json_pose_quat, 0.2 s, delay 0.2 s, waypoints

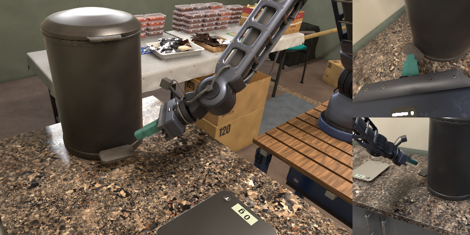R 342 748 110, 53 64 -56, 77 -64 0, 0. Camera -191 1058 537, 67 -54 -52, -61 -79 4
{"arm": {"position": [0.342, 0.748, 0.110], "rotation": [0.200, -0.798, -0.376, -0.426], "gripper": 0.000}}

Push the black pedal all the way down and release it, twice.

{"arm": {"position": [0.371, 0.782, 0.075], "rotation": [0.201, -0.798, -0.377, -0.426]}}
